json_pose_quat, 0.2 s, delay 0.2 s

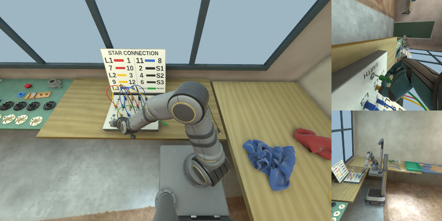R 321 436 72, 69 8 -72, -12 99 0, 2, tips 15 28 91, 15 48 92, 5 38 52. Base. Head 0 57. Camera 9 160 664, 54 0 -84, 0 -100 0
{"arm": {"position": [0.321, 0.436, 0.072], "rotation": [0.376, -0.054, 0.925, 0.022], "gripper": 0.002, "thumb": [0.015, 0.028, 0.091], "index": [0.015, 0.048, 0.092], "middle": [0.005, 0.038, 0.052]}, "base": [0.000, 0.000, 0.000], "head": [-0.002, 0.999]}

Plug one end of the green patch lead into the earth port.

{"arm": {"position": [0.324, 0.435, 0.067], "gripper": 0.001, "thumb": [0.016, 0.035, 0.088], "index": [0.017, 0.041, 0.089], "middle": [0.005, 0.038, 0.053]}, "head": [-0.003, 0.999]}
